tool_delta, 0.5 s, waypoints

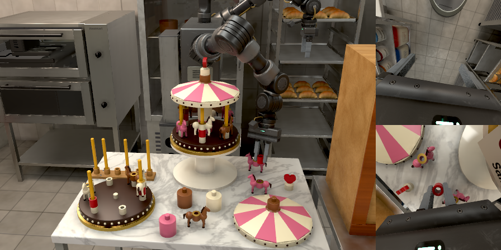R 256 664 1195, -12 97 -22, -86 0 50, 23. L 545 392 1721, 0 100 0, 13 0 99, 110. Base. Camera 755, -1 40 92, 100 2 0

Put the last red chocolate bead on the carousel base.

R567475408497500509497 L500500500500500500500 B500500500
